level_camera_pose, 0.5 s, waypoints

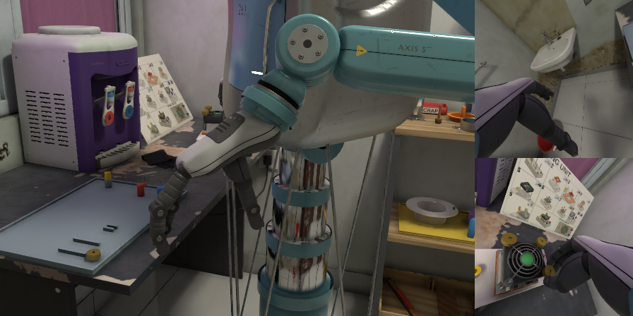R -21 320 1568, 0 100 -1, -61 1 79, 17, tips 13 30 124, 24 63 125, 6 61 124. L -26 241 483, 0 100 0, 90 0 43, 96, tips 15 12 123, 21 -106 124, 4 -106 125. Base. Camera 1163, 1 31 95, 100 -2 0
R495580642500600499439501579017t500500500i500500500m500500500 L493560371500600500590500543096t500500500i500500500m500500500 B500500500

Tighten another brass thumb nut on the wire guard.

R494580642500600500535500594002t504511497i499495499m500497499
